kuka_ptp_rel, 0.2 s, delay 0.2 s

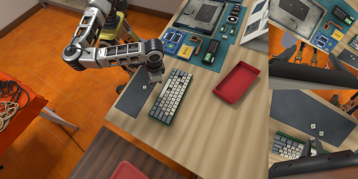R joints -40 79 43 111 -97 96 -9, 316 -469 881, -1 0 -100, -38 93 0, 16. L joints 118 10 -90 83 -63 98 -105, 403 -14 1090, 0 0 -100, 0 -100 0, 110. Torso joints 353. Base. Camera 363 -791 1424, -20 43 -88, 97 23 -11

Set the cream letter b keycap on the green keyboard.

R: PTP_REL {A1 -1.97, A2 8.22, A3 -3.31, A4 -5.91, A5 5.74, A6 -6.48, A7 -16.79}
R: GRIP(8.3)
